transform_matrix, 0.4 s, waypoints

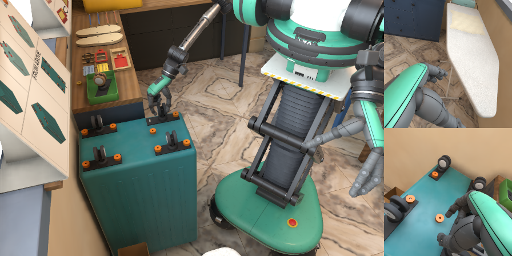R 287 -429 806, 13 22 -97, 86 -51 0, 20, tips 15 22 124, 15 72 125, 6 43 74, -10 40 66, -21 39 60. L 483 211 1110, 59 -40 -70, -36 -91 21, 96, tips 15 12 123, 21 -106 124, 4 -106 125, -13 -107 122, -28 -104 102. Base. Camera 944 231 1568, -58 -45 -68, -60 80 -2
right matrix: 0.493 0.861 0.125 0.287 0.833 -0.508 0.217 -0.429 0.250 -0.003 -0.968 0.806; gripper: 0.020; thumb: 0.015 0.022 0.124; index: 0.015 0.072 0.125; middle: 0.006 0.043 0.074; ring: -0.010 0.040 0.066; little: -0.021 0.039 0.060
left matrix: 0.721 -0.365 0.590 0.483 -0.134 -0.908 -0.398 0.211 0.680 0.208 -0.703 1.110; gripper: 0.096; thumb: 0.015 0.012 0.123; index: 0.021 -0.106 0.124; middle: 0.004 -0.106 0.125; ring: -0.013 -0.107 0.122; little: -0.028 -0.104 0.102
base: 0.000 0.000 0.000

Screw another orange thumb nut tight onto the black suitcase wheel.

right matrix: -0.007 1.000 -0.004 0.318 0.968 0.007 0.252 -0.445 0.252 -0.002 -0.968 0.807; thumb: 0.014 0.022 0.124; middle: 0.006 0.044 0.074; little: -0.021 0.039 0.059
left matrix: 0.721 -0.364 0.589 0.483 -0.134 -0.908 -0.397 0.211 0.680 0.207 -0.704 1.109
